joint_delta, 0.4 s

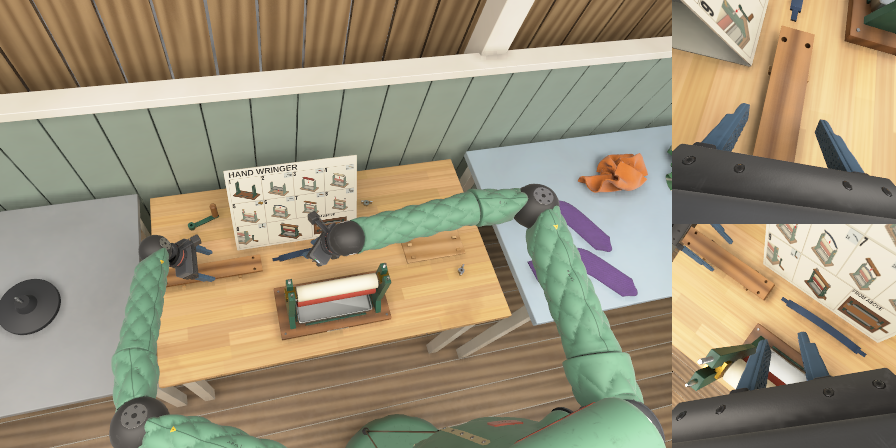R joints 91 12 -93 103 -112 69 50, 725 245 257, 34 31 -89, 70 -72 2, 34. L joints 77 62 -96 71 -52 71 -97, 825 545 66, -4 -59 -80, -100 6 0, 82. Torso joints 683. Base. Camera 222 437 1462, 42 -21 -89, -27 -96 10

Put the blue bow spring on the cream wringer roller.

R451536492452556398243500 L498499500498501499498500 T503 B500500500
